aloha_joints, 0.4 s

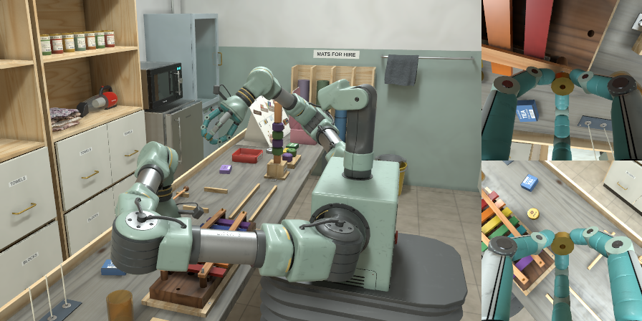R joints 109 65 -68 109 -99 90 -80, 491 -251 299, 52 53 -67, 38 -85 -37, 20, tips 0 -18 145, 17 9 146, -15 9 146. L joints 100 35 -81 108 -123 126 164, 456 144 106, 0 0 -100, -69 73 0, 20, tips 0 19 145, 16 -9 146, -16 -9 146. Torso joints 252. Base. Camera -51 1041 665, 31 -90 -30, -95 -32 -1
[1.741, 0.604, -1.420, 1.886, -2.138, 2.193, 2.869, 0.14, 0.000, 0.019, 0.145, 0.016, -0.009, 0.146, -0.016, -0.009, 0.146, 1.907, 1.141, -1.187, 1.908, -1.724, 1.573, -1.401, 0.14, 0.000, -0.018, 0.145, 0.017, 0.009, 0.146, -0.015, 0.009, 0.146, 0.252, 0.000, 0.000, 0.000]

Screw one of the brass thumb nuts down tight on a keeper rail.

[1.718, 0.607, -1.423, 1.895, -2.150, 2.177, 2.880, 0.04, 0.000, 0.009, 0.141, 0.004, -0.001, 0.139, -0.004, -0.001, 0.139, 1.908, 1.141, -1.187, 1.908, -1.724, 1.573, -1.401, 0.04, 0.001, -0.007, 0.141, 0.001, 0.000, 0.138, -0.002, 0.002, 0.139, 0.252, 0.000, 0.000, 0.000]
